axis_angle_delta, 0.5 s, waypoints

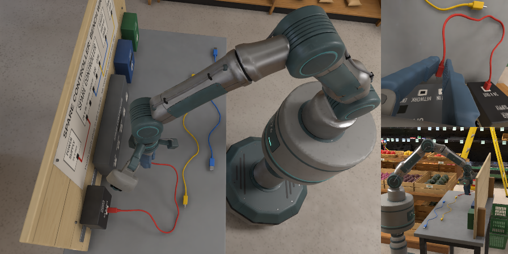R 626 219 943, 3 11 -99, 24 96 12, 12. Base. Camera 548 491 1801, -5 -43 -90, -99 -6 8

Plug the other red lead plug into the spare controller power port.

position: 4.0 0.8 -1.4; rotation: 0.06 -0.02 1.00 13.9; gripper: 0.0
base: 0.0 0.0 0.0
